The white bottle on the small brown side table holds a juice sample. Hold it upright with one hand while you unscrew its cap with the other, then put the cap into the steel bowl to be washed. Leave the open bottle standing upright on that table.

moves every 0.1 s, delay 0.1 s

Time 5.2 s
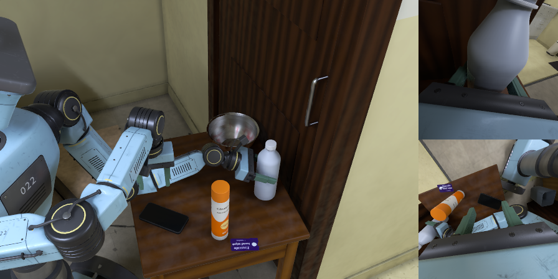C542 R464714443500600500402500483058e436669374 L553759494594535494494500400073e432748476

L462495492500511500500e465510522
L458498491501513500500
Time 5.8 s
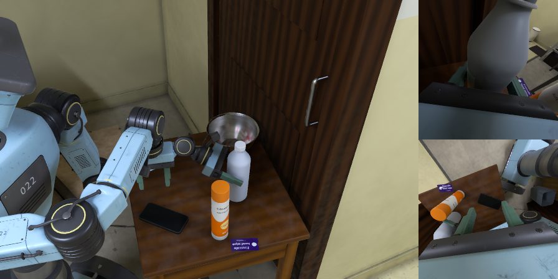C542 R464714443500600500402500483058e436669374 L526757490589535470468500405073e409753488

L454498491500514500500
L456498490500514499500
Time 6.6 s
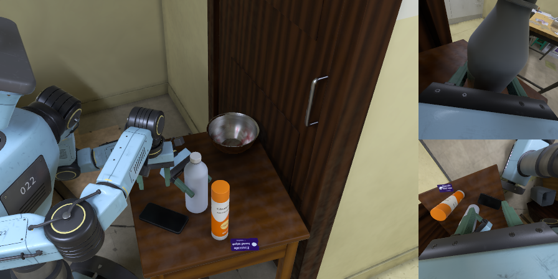C542 R464714443500600500402500483058e436669374 L492756474570535438434500425073e382749498

L473500460500514501500
L473500461500514500500
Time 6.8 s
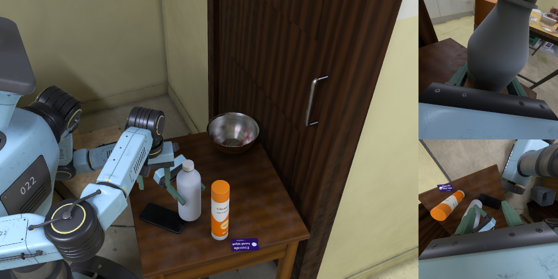C542 R464714443500600500402500483058e436669374 L486756465564536432427500432073e379748498

L472500461500514500500
L472500461500514500500
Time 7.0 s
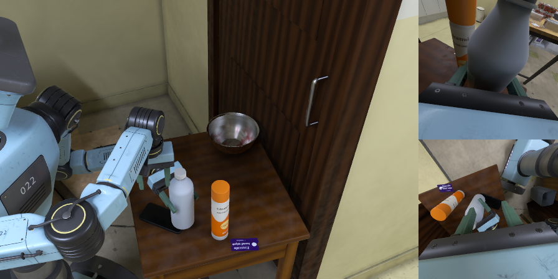C542 R464714443500600500402500483058e436669374 L481756457556536425420500440073e377748498

L473500462499513500500
L476500466499512500500
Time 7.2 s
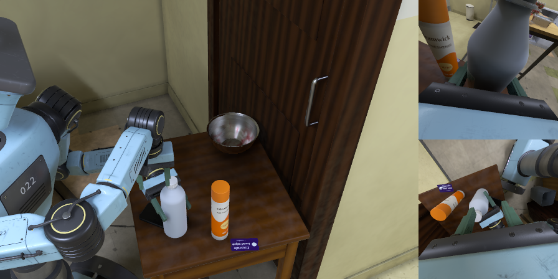C542 R464714443500600500402500483058e436669374 L475756448548535420414500448073e375747497

L480500472499510500500
L485500480500507500500
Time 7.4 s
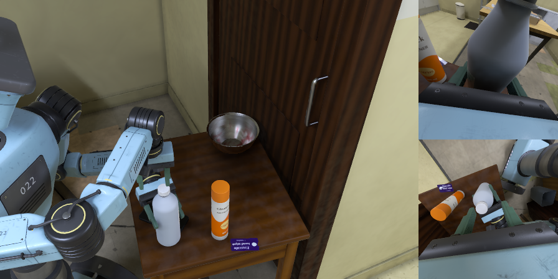C542 R464714443500600500402500483058e436669374 L470756441542535416410500456073e374747496

L490500487500505500500
L495499494
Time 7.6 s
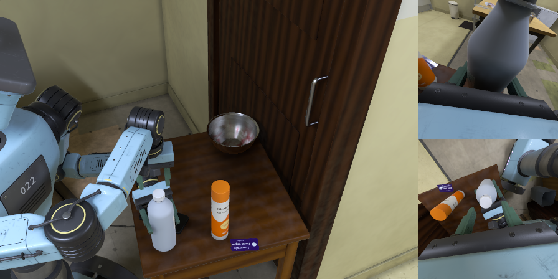C542 R464714443500600500402500483058e436669374 L467756438538535414409500460073e373747496

hold
hold
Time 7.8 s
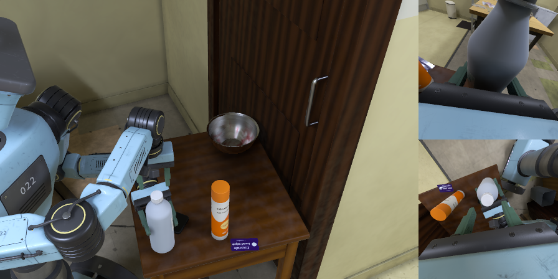C542 R464714443500600500402500483058e436669374 L466756437537535414408500461073e373747496

hold
R501503499500501500500
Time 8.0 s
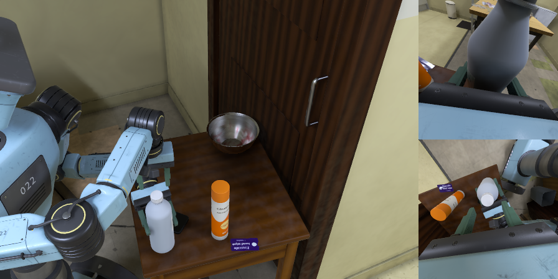C542 R464714443500600500402500483058e436669374 L466756437537535414408500461073e373747496

R502508499500502500496
R502514498500502500500
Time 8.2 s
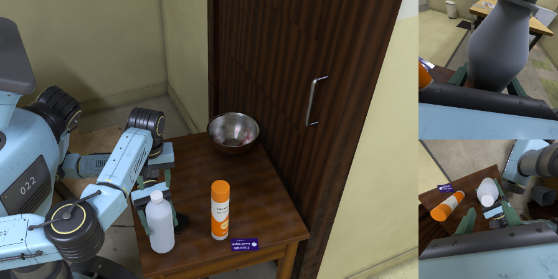C542 R464715442500600500401500483057e436669374 L466756437537535414408500461073e373747496

R503518497500503500500
R502520498500503500500
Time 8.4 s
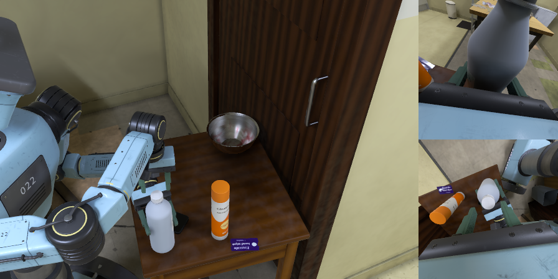C542 R464719442500600500401500485054e437670373 L466756437537535414408500461073e373747496

R501519499500503500500
R500515500
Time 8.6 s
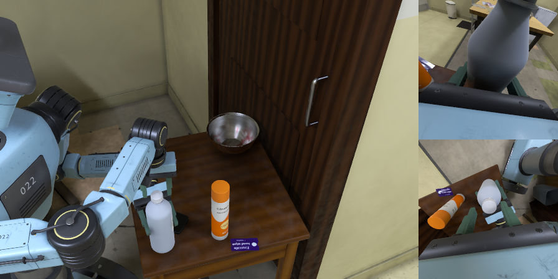C542 R465723442499600500401499487054e437672373 L466756437537535414408500461073e373747496

R500509500500502499500
R500504500
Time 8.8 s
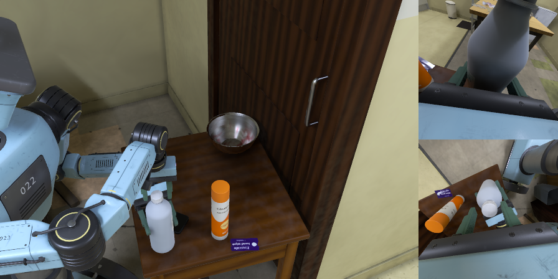C542 R465726442500600500401500489054e437674373 L466756437537535414408500461073e373747496

R500501500500500500500
hold
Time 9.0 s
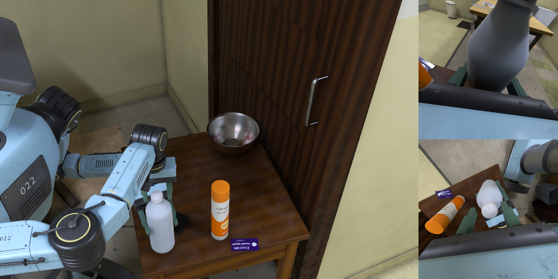C542 R465726442500600500401500490054e437675372 L466756437537535414408500461073e373747496

R500500500500500500460
R500500500500500500460
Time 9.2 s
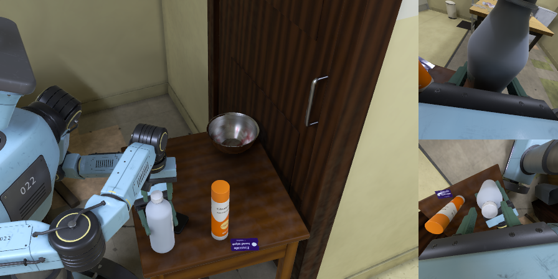C542 R465726442500600500401500489054e437675372 L466756437537535414408500461073e373747496

R500500500500500500460
hold
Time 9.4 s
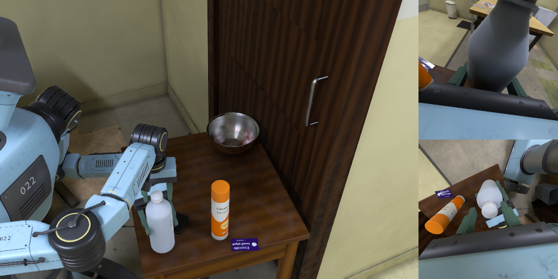C542 R465726442500600500401500489054e437675372 L466756437537535414408500461073e373747496

R500500500500500500460
R501500500500500500466
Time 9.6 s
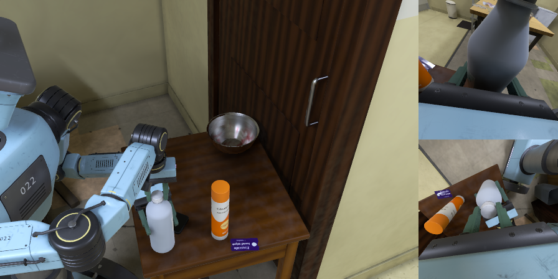C542 R465726442500600500401500489033e437675372 L466756437537535414408499461073e373747496

hold
hold
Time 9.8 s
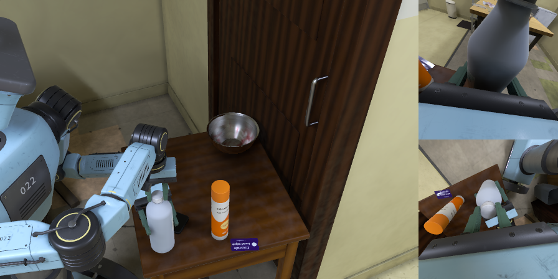C542 R465726442499600500401499489032e437675373 L466756437537535414408499461073e373747496

hold
hold
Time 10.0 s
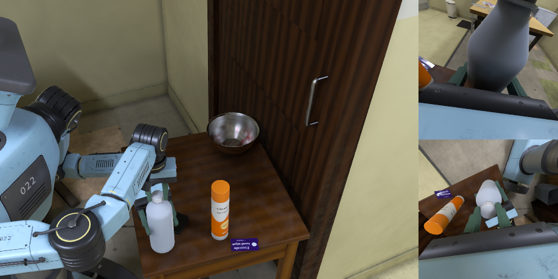C542 R465726442499600500401499489032e437675373 L466756437536535414408499461073e373747496

R501500500500489499500
R501499500500476499500
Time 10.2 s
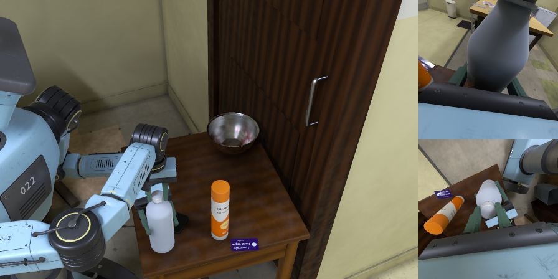C542 R465726442500600500401499488032e437675373 L466756437537535414408499460073e373747496

R500499500500460500500
R500500500500449500500 L498500499500503499500
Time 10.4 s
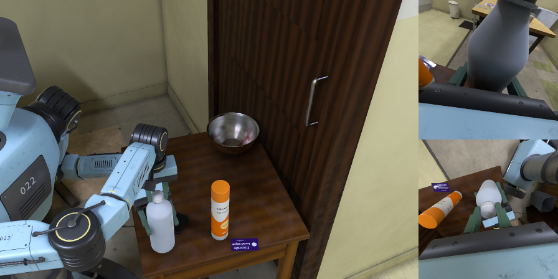C542 R465726442500600500405500468032e437674373 L466756437539535415409499458073e372747495

R500500500500444500500
R500499499500444500500
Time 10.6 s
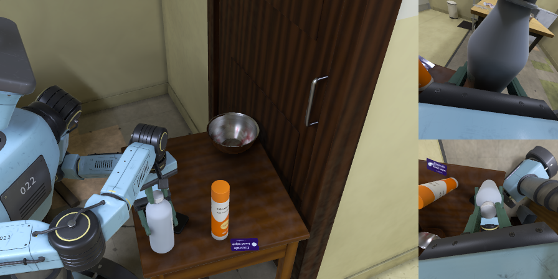C542 R465726442500600500425500434032e437674372 L466756437537534414408499460073e373747496

R500499499500445500500
R500499499499446500500
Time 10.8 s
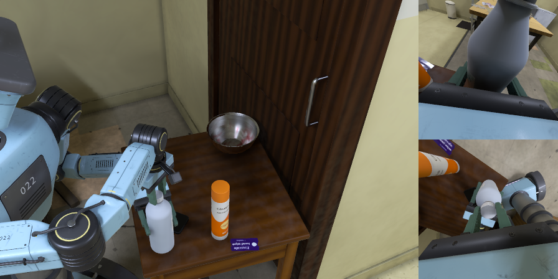C542 R465726442500600501458501409032e437674372 L466756436536534413408499461073e373747496

R500499499499445500500
R500499499498445500500
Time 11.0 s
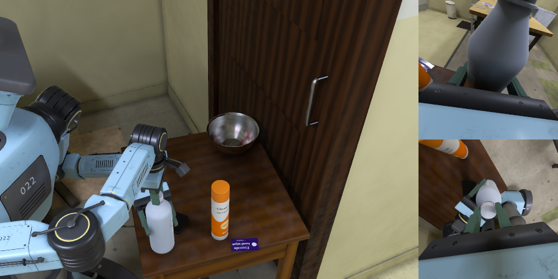C542 R465726442501600501497501400032e437674372 L466756436536534413408499461073e373747496

R500499498498446500500
R500500498498446500500
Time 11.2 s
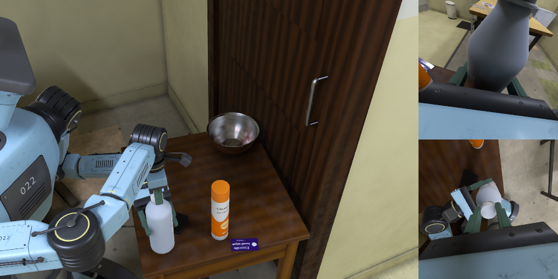C542 R465726442500600502537501407032e437674372 L466756436536534413408499461073e373747496

R501500498498446500500e500502502
R501499498498445499500
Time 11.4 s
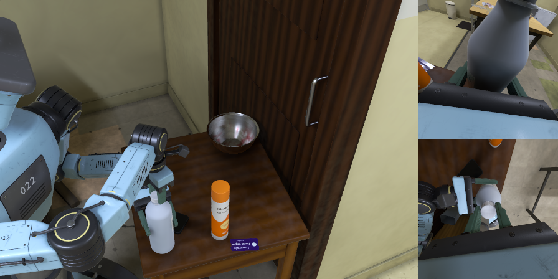C542 R465726442500600502570502429032e437673372 L466756436537534413408500461073e373747496

R501499497498445499500
R501499497498446498500
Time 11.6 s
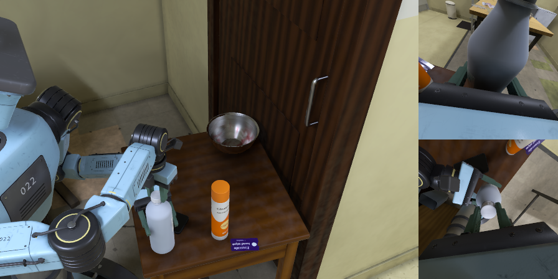C542 R464726442499600502593502462032e437674372 L466756436537534413408500461073e373747496

R502499497498446498500
R502499497498446498500
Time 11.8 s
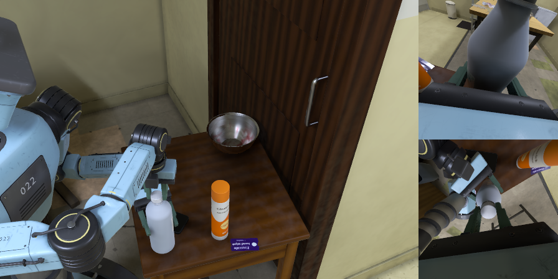C542 R464726442499600502600501502032e437674372 L466756436537534414408500461073e373747496

R502499497498445497500
R503499497498446497500
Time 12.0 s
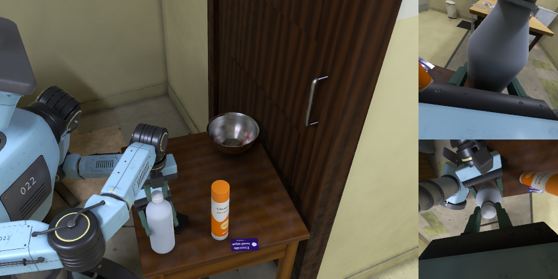C542 R464726442498600502591501541032e437674372 L466756436537535414408500461073e374747496

R503499498499446498500
R503499498499446498500
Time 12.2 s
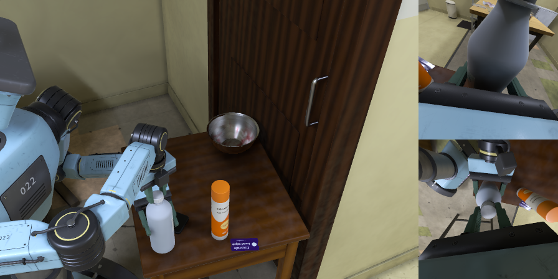C542 R464726442498600501568500574032e437673372 L466756436537535414408500461073e374747496

R503499498499446497500
R503499498500445497500
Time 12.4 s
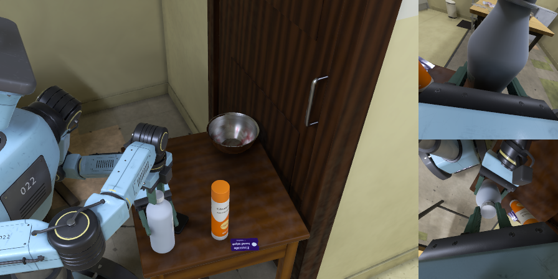C542 R464726442498600501534500594032e437673372 L466756436537535414408499461073e374747496

R503499499500445498500
R503499499500448498500
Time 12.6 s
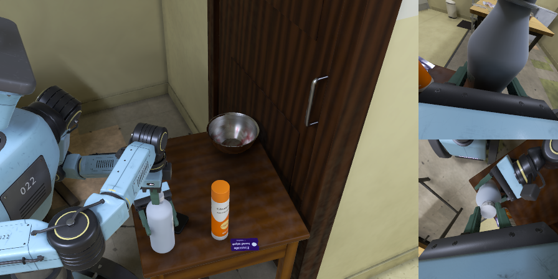C542 R464726442498600501493499600032e437673372 L466756437537535414408499461073e374747496

R502497500500461498500
R502495499500475498500
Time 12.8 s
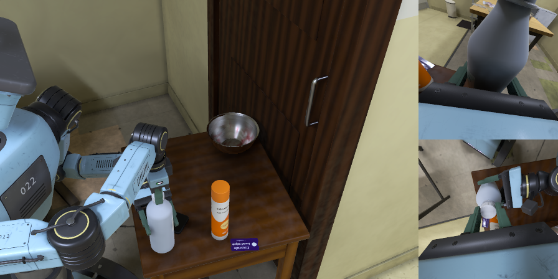C542 R464725442499600500458499591032e437673372 L466756437536535414408499461073e374747496

R502495499500488499500
hold
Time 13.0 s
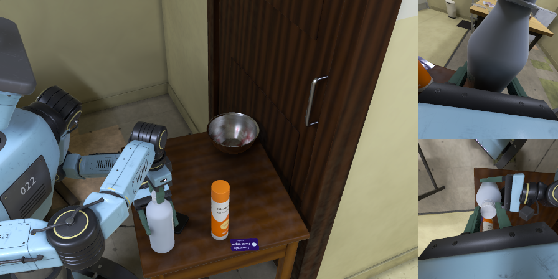C542 R464724442500600500445499583032e437672372 L466756437536535414408499461073e374747496

hold
hold
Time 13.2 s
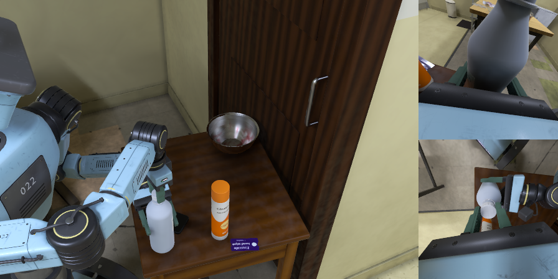C542 R464724442499600500444499583032e437672372 L466756437536535414408499461073e374747496

R501499500500500499500
Re500489501
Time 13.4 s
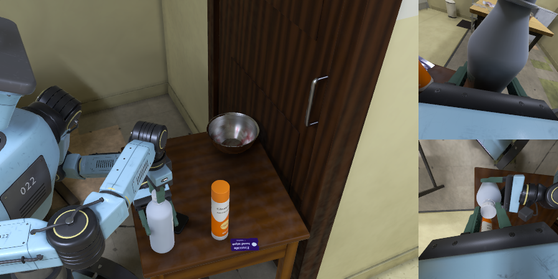C542 R464724442499600500444499583032e437672372 L466756437536535414408499461073e374747496

Re499477502
Re498474503
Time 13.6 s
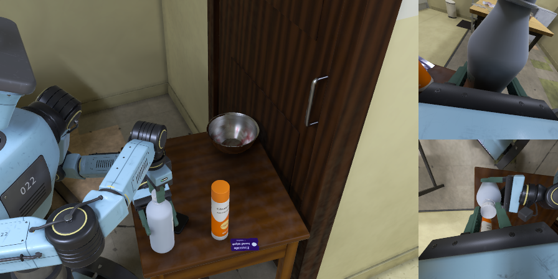C542 R464724442500600500443500582032e437670372 L466756437536535414408499461073e374747496

R501498500e498479504
R501495500e499490502
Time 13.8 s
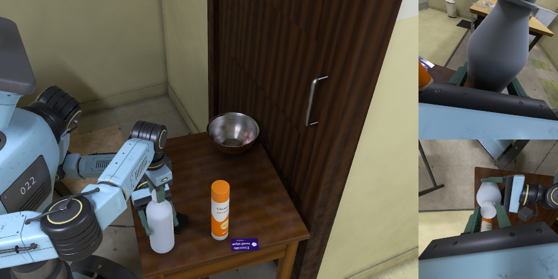C542 R464724442500600500443500582032e436665372 L466756437536535414408499461073e374747496

R502491500e499495499 L500499501
R502486500501503500500e499494498
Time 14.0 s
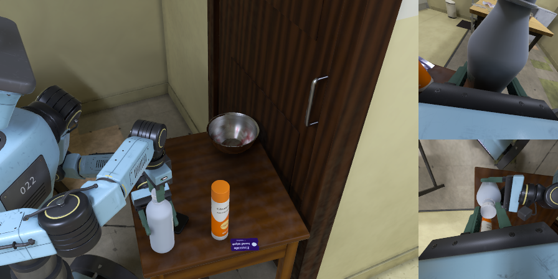C542 R465723442500600500443500582032e436662373 L466756437536535414408499461073e373747496

R502483501502507500500e499494497 L503500504500498500500
R503484502505513500500 L508500511500496500500
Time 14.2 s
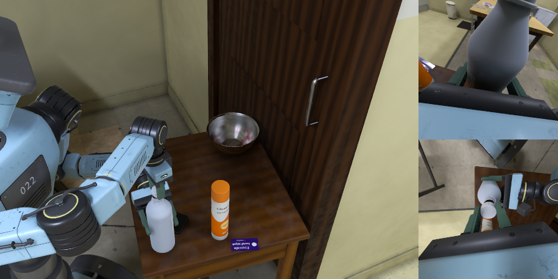C542 R465719442500600501446499584032e436661372 L466756437537534414408500461073e373747496

R505489504510520500500 L513499519500494500500
R507494506514527501500 L519499527500491500500
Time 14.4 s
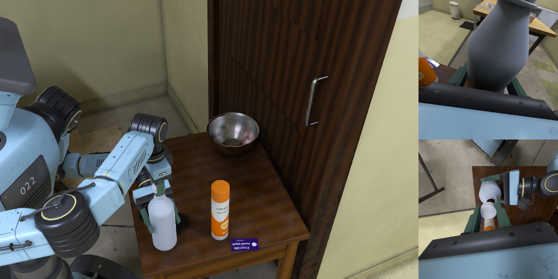C542 R466716442501600506456495590032e436660371 L468756440540534415410500457073e373747496

R509498506516532502500 L524500533501488500500
R510499506518534504500 L527499537501487500500
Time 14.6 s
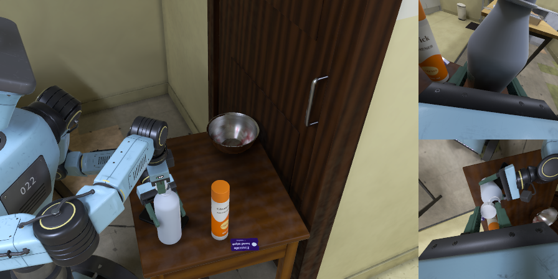C542 R468715443502599517476484596032e436660367 L473756446546535418413500451073e374747497

R510499506519535506500 L528499539500487500500
R510500506519534509500 L527499539500487500500
